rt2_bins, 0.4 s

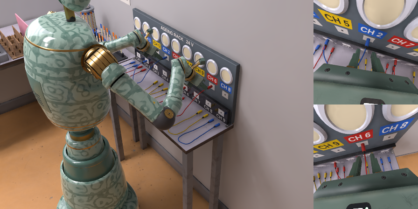R 538 -289 181, 64 -2 -76, -3 -100 0, 26. L 540 88 180, 65 6 -76, 9 -100 0, 32. Base. Camera -422 -1339 1149, 44 67 -60, 81 -58 -5

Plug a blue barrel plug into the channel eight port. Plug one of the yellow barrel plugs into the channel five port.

0 73 109 100 128 128 125 194 77 116 106 129 129 148 180 128 128 128
